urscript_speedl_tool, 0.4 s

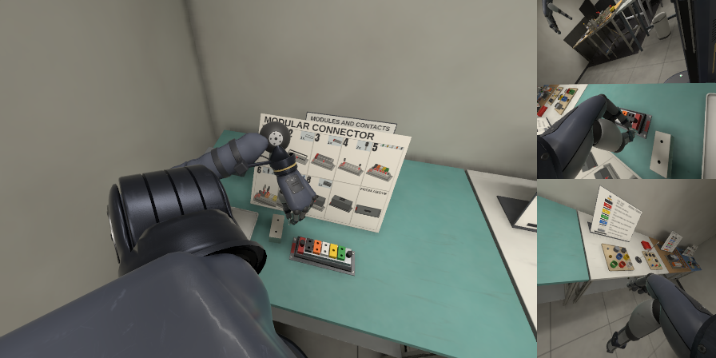R 495 310 -204, 0 100 0, 86 0 52, 96, tips 15 -12 123, 21 106 124, 4 106 125, -13 107 122, -28 104 102. L 61 526 321, 2 100 -1, -53 2 85, 0, tips 15 -38 124, 16 -55 125, 7 -45 63, -11 -43 56, -22 -42 51. Base. Head 59 49. Camera 647, 0 75 66, 100 0 0

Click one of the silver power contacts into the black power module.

speedl(in_tool([0.000, 0.000, 0.000, 0.00, 0.00, 0.00]), a=5) # right
rq_move(0) # right
set_thumb([0.000, 0.000, 0.000]) # right
set_index([0.000, 0.000, 0.000]) # right
set_middle([0.000, 0.000, 0.000]) # right
set_ring([0.000, 0.000, 0.000]) # right
set_little([0.000, 0.000, 0.000]) # right
speedl(in_tool([-0.044, -0.145, 0.026, 0.02, 0.06, 0.59]), a=5) # left
rq_move(255) # left
set_thumb([0.000, 0.000, 0.000]) # left
set_index([0.000, 0.000, 0.000]) # left
set_middle([0.000, 0.000, 0.000]) # left
set_ring([0.000, 0.000, 0.000]) # left
set_little([0.000, 0.000, 0.000]) # left
set_base([0.000, 0.000, 0.000])
set_head([0.00, 0.00])
